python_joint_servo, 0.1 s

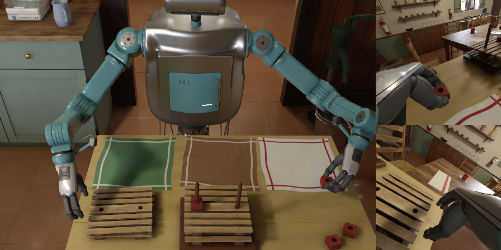R joints 53 35 -14 81 46 -78 12, 641 -344 871, 0 21 -98, 100 -1 0, 69, tips 15 5 125, 21 88 126, 4 89 126. L joints 40 51 -2 81 79 -76 2, 566 411 892, -3 -50 -87, -100 6 0, 29, tips 15 -23 124, 22 -67 126, 4 -68 125. Torso joints 228. Base. Camera 1398 -28 1779, -78 0 -62, 0 100 0
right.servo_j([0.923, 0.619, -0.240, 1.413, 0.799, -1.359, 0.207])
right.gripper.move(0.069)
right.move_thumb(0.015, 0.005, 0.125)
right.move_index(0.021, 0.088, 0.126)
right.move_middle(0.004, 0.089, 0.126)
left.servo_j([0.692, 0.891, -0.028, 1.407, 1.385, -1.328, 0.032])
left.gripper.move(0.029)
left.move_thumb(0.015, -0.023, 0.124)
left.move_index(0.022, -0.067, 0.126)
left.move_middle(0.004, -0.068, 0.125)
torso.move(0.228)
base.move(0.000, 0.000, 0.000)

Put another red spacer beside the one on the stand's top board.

left.servo_j([0.778, 0.876, -0.081, 1.473, 1.342, -1.363, 0.155])
left.gripper.move(0.015)
left.move_thumb(0.016, -0.037, 0.121)
left.move_index(0.021, -0.058, 0.124)
left.move_middle(0.004, -0.065, 0.124)
